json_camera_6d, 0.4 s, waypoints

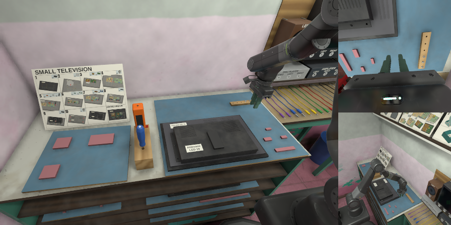R 437 -42 866, -1 76 65, -16 -65 75, 21. Base. Camera 637, 0 -75 -66
{"arm": {"position": [0.437, -0.042, 0.866], "rotation": [-0.987, 0.100, -0.126, -0.161, -0.645, 0.747], "gripper": 0.021}, "base": [0.000, 0.000, 0.000]}

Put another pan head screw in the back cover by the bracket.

{"arm": {"position": [0.460, -0.108, 0.959], "rotation": [-0.987, 0.102, -0.124, -0.160, -0.649, 0.744], "gripper": 0.021}, "base": [0.000, 0.000, 0.000]}
